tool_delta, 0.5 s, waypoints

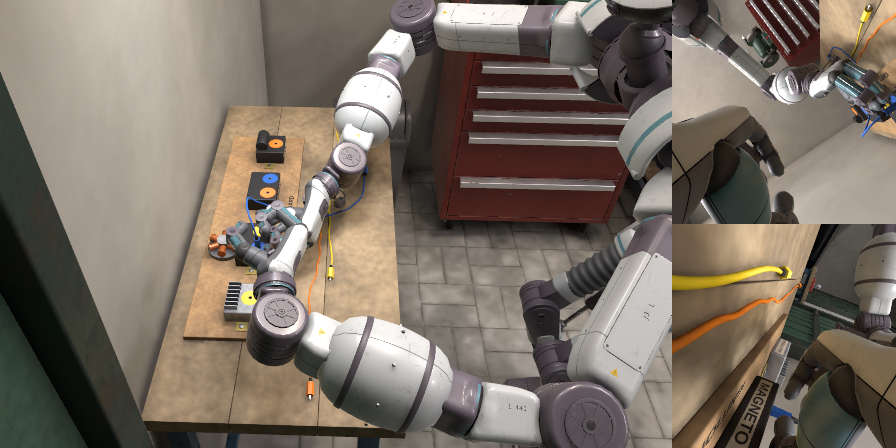R -150 907 912, -94 25 -22, 23 -1 -97, 11, tips 24 37 133, 26 81 135, 9 54 93. L -147 717 782, -68 -8 73, -73 2 -68, 10, tips 24 -36 133, 26 -80 135, 8 -54 93. Base. Camera 972, 1 68 73, 100 -1 0

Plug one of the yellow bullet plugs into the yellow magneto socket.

R458489398499500501500t500500500i500501500m500500500 L494416535477512469501t500500501i500500500m499500500
